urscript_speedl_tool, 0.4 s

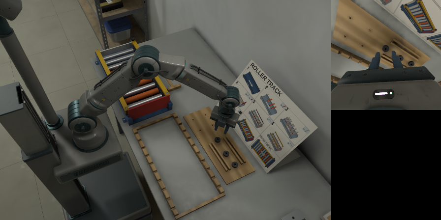R 247 1074 717, -1 100 0, 89 1 -45, 33. Base. Camera 1967, 0 79 61, 100 0 0

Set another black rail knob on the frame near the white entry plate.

speedl(in_tool([-0.016, -0.002, 0.129, 0.00, 0.00, 0.00]), a=5)
rq_move(178)
set_base([0.000, 0.000, 0.000])
